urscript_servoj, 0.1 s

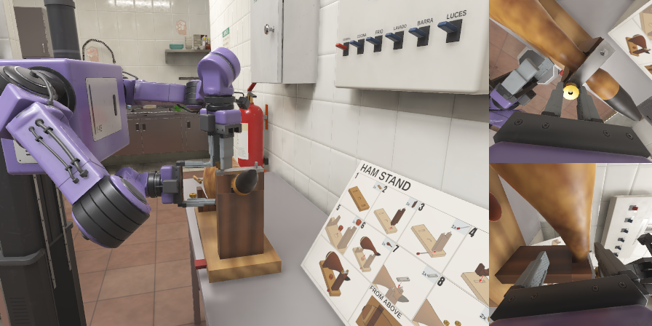R joints 52 33 69 131 -99 134 -52, 395 -57 207, 100 2 -1, 0 16 99, 87. L joints 85 -5 104 78 35 130 74, 429 -127 281, -1 0 -100, 64 -77 -1, 28. Torso joints 821. Base. Camera 461 -861 469, 3 97 -25, 100 -3 -1
servoj([0.9124, 0.5778, 1.2041, 2.2818, -1.7278, 2.3410, -0.9018]) # right
rq_move(18) # right
servoj([1.4779, -0.0886, 1.8174, 1.3667, 0.6156, 2.2657, 1.3001]) # left
rq_move(178) # left
set_torso([0.821])
set_base([0.000, 0.000, 0.0000])

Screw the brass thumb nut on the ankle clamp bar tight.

servoj([0.9142, 0.5779, 1.2039, 2.2812, -1.7246, 2.3399, -0.8997]) # right
servoj([1.4886, -0.0879, 1.8058, 1.3666, 0.6277, 2.2549, 1.2443]) # left
rq_move(205) # left
set_base([0.000, 0.000, -0.0004])
